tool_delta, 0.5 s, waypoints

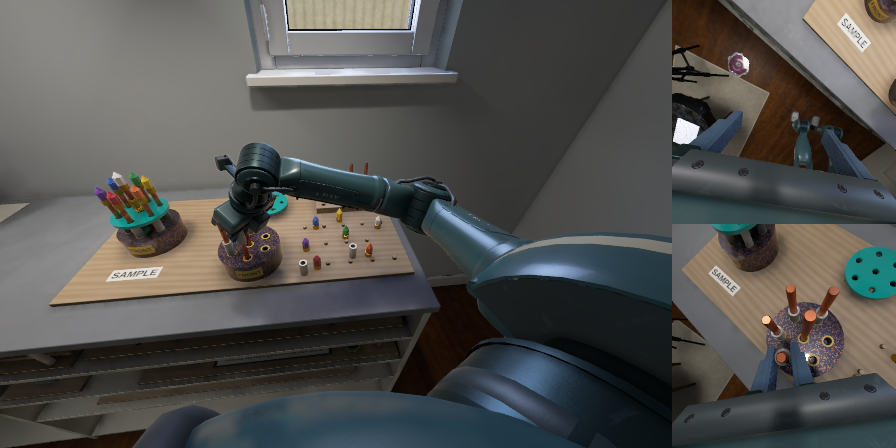R -214 342 375, -47 85 25, 49 1 87, 19. L -542 193 95, 0 100 0, 85 0 52, 110. Base. Head -32 40. Camera 490, 0 65 76, 100 0 0

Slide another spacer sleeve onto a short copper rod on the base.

R472500544501500500494 L499500500 B500500500
